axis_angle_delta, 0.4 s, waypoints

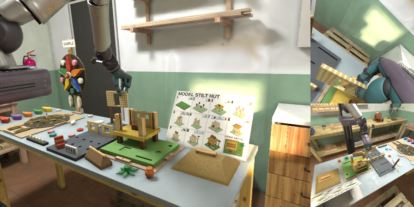R 572 13 258, 0 0 -100, 100 -2 0, 4, tips 14 35 125, 25 53 126, 7 55 125, -10 42 56, -22 41 51. Base. Camera -244 -718 455, 82 53 -23, 54 -84 -4

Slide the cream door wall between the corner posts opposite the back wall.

position: -4.8 -9.9 0.8; rotation: -0.19 0.98 0.04 0.2; gripper: 0.0; thumb: 0.3 1.3 -0.5; index: -0.2 -0.8 -0.3; middle: -0.1 -0.5 -0.2; ring: 0.0 0.1 -0.1; little: 0.1 -0.1 0.1
base: 0.0 0.0 0.0
